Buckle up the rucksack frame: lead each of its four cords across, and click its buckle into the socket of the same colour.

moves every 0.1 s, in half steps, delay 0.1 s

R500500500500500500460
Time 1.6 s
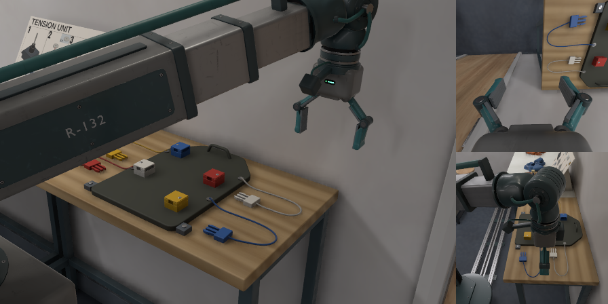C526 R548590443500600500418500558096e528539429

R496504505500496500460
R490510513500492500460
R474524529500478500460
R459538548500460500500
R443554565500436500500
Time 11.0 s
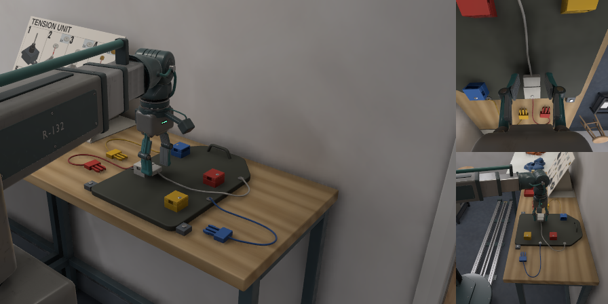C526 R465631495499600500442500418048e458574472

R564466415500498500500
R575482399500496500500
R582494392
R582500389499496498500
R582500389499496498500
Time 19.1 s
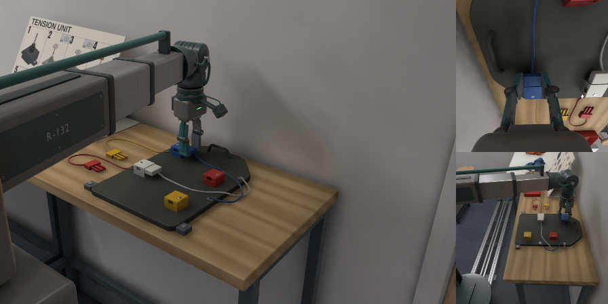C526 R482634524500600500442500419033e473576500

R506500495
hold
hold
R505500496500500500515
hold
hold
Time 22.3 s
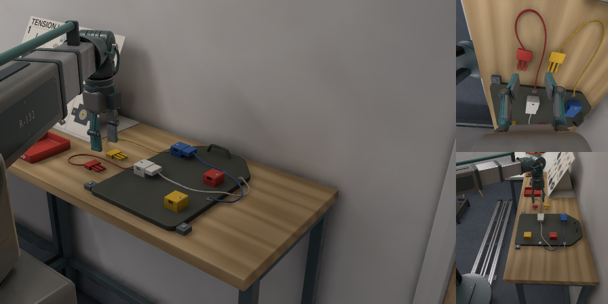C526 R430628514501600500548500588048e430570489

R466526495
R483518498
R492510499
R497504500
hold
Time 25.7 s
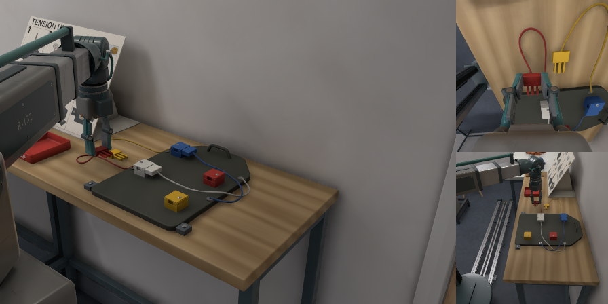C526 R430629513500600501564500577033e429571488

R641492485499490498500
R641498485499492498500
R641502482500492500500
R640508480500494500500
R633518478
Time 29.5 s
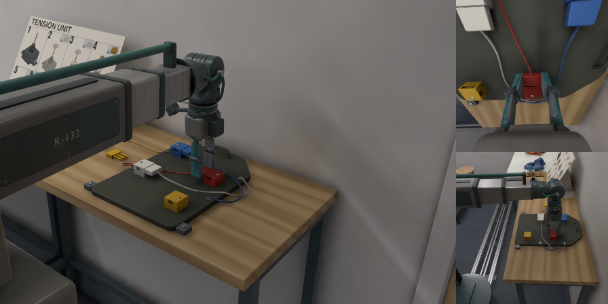C526 R491634497501600499558500582033e479576475

hold
hold
hold
hold
hold
R497486502
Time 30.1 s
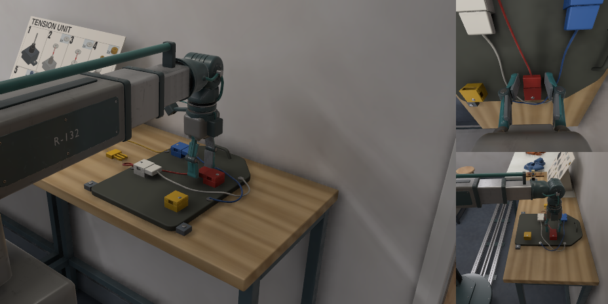C526 R491634498501600500558500582048e479576475

R488472507
R463458520501500502500
R435456536502500503500
R407466549503502508500
R390482560506502511500
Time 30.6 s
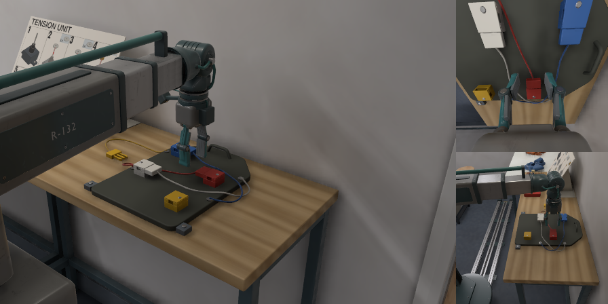C526 R486628501500600501558500582048e475571477

R383494564508504511500
R380498567510504513500
R380500567510504513500
R379500568511502514500
R380504567510502513500
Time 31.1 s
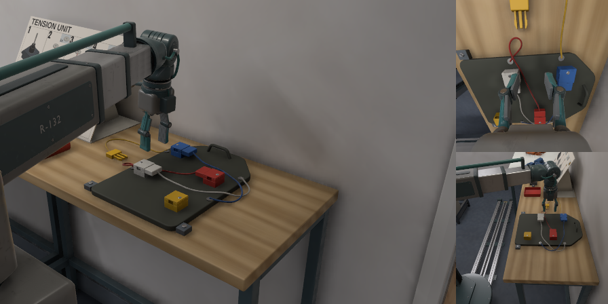C526 R459626515492599506560500580048e459569487

R383508564508502511500
R399518555507502510500
R418526544
R447528529504500505500
R470524517
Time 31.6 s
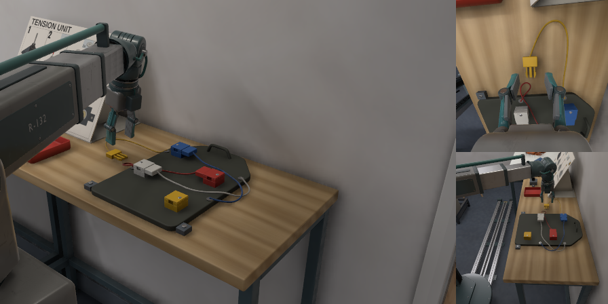C526 R438629526486598511561500579048e443572495

R486518508
hold
hold
R500502500
hold
hold
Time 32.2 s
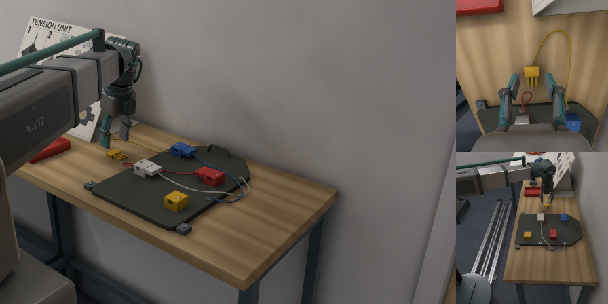C526 R434632529484598512561500579048e440575497

hold
R497510502
R495522504
R492534506
R492540506
R492534503
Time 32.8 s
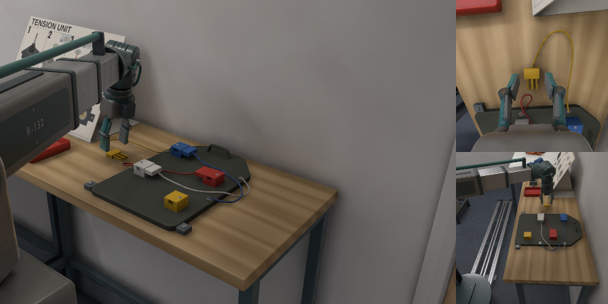C526 R434635529484598512561500579048e439578498

R495524504
R497512502
R498506501
hold
hold
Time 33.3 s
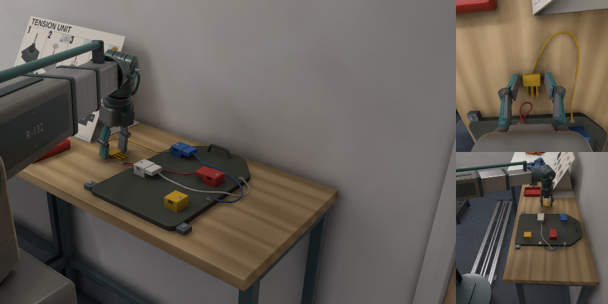C526 R433640530484598512561500579048e438582498

hold
R500500500500500500460
R500500500500500500460
R500500500500500500460
hold
R500500500500500500460
hold
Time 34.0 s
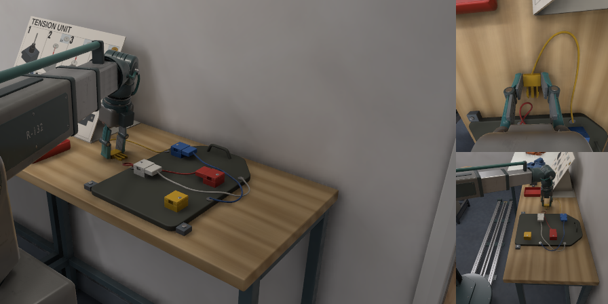C526 R433640530484598512561500579033e438582498

hold
hold
R500492497
R502478496
R508454484
R519430466
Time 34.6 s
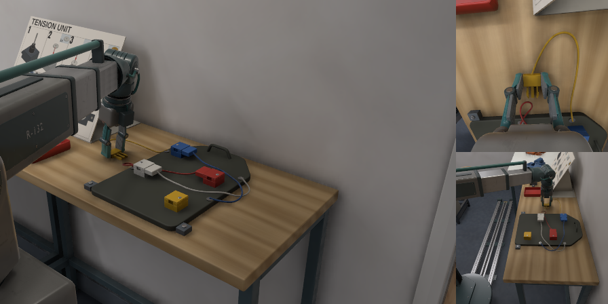C526 R433640530484598512561500579033e438581498

R533424438
R546442408500498500500
R555466387500496500500
R562486376
R564496372500496500500
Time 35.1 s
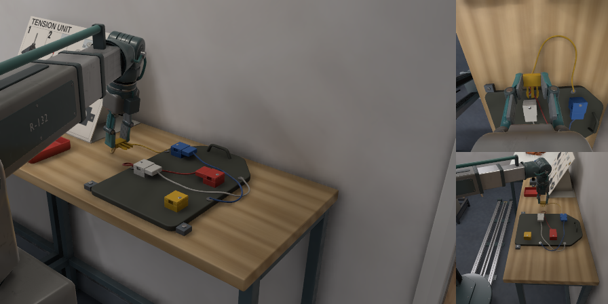C526 R440627516484598512560500580033e444570484

R564500372498496501500
R564504372
R567510375499496498500
R566524391499498498500
R562540416
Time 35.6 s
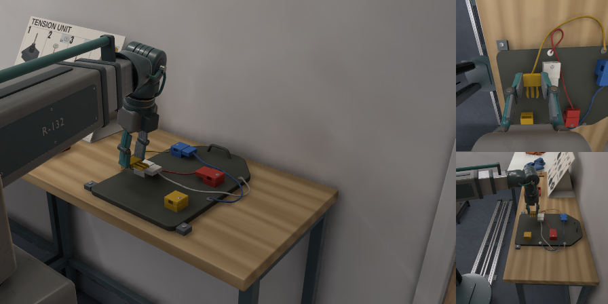C526 R454627489483598512558500582033e455570458

R553542443
R541532467
R526516481
R514506489
hold
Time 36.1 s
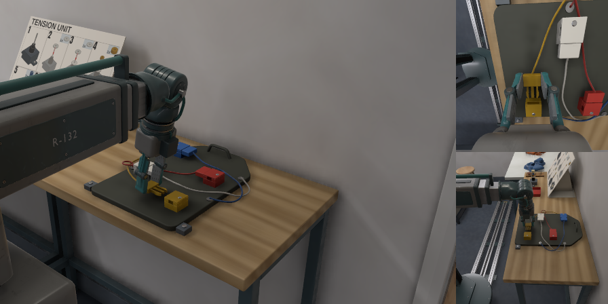C526 R464633476483598512558500582033e463576447

R503500498
hold
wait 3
R504500499499500498500
R509502496
R517502490
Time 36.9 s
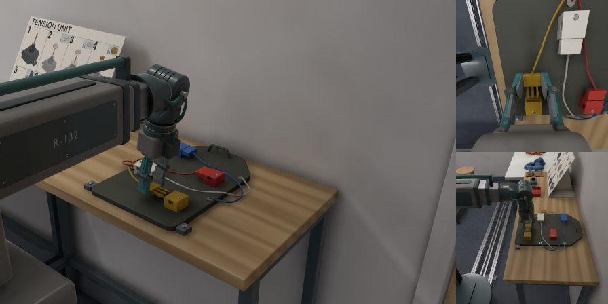C526 R465633476484598511558500582033e464576447

R524500485
R527500480
R530500477
R532500476
R536500475
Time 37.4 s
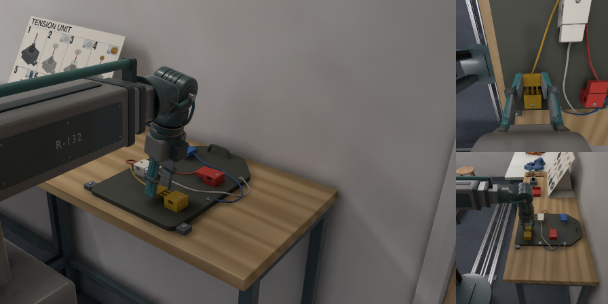C526 R470634473484598511557500582033e467576444

R532500479
hold
R511500492
R503500498496500495500
R497500502
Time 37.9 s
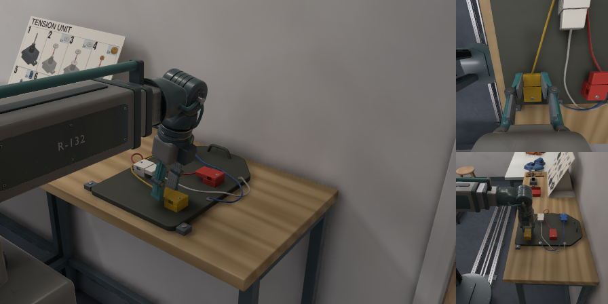C526 R473634470483598512557500582033e470576442

R492500506
hold
R494500505
hold
hold
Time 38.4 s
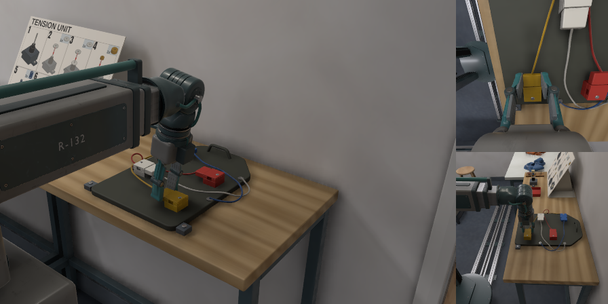C526 R473634471485598510558500582033e469576443

R495500504501500502515
hold
hold
hold
hold
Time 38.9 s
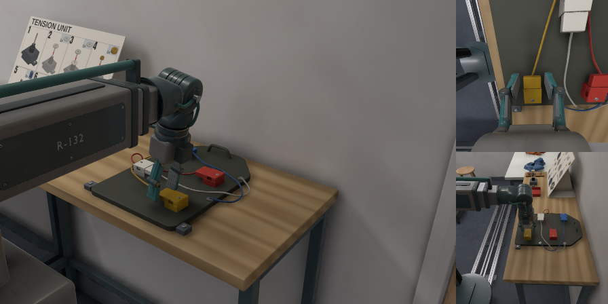C526 R472634471485598510557500582048e469576443

hold
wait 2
R498484501
R497464502
R487432510
R476406515
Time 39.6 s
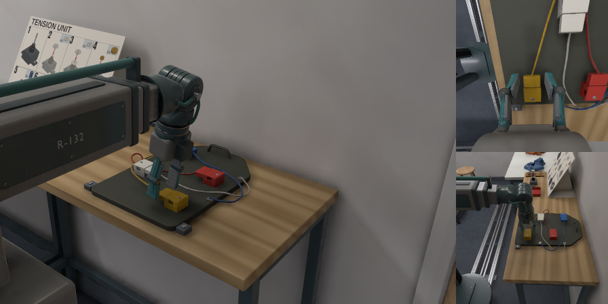C526 R472633471484598511558500582048e469574443

R459388528
R446382538
R435384546
R431390549
R435402546
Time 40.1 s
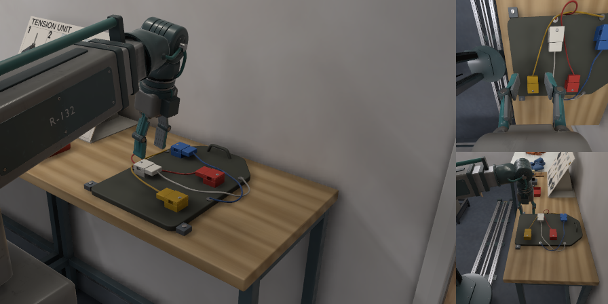C526 R465612476485598511558500582048e462556448

R444416539
R460440530
R474460519
R486480511
R492490506
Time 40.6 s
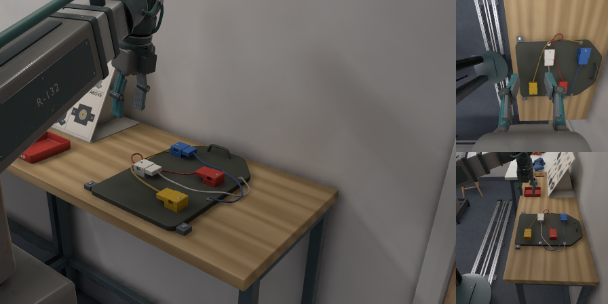C526 R453593485485598511558500582048e454543456

R497496502
R498498501
hold
hold
hold
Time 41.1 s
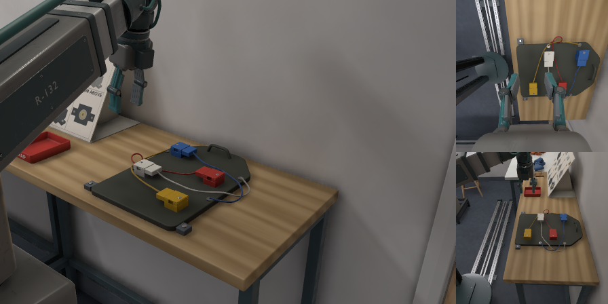C526 R452591485484598511558500582048e453542456

hold
hold
hold
hold
hold
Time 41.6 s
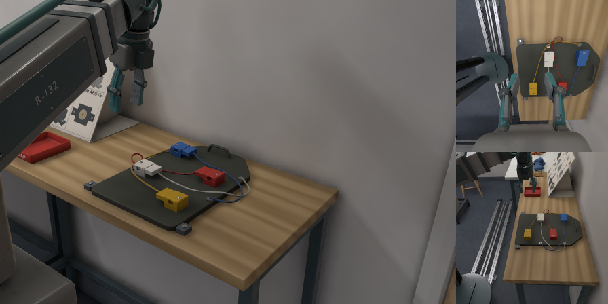C526 R452591485484598511558500582048e453542456

done
